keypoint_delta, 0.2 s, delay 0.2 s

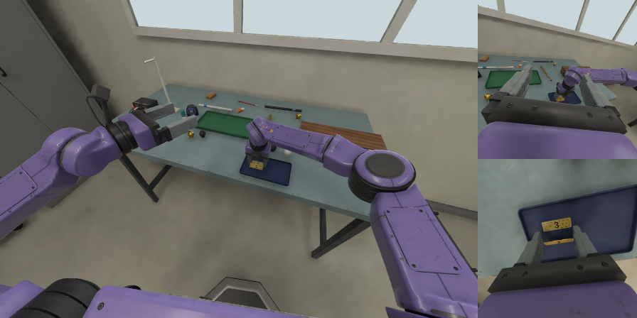R 84 537 483, 7 98 18, 95 -1 -32, 59. L -151 224 362, 68 7 73, 73 -5 -68, 94. Base. Camera 572, 0 73 68, 100 0 0

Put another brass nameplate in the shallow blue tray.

R505514516480503486508502476 L500500500 B500500500
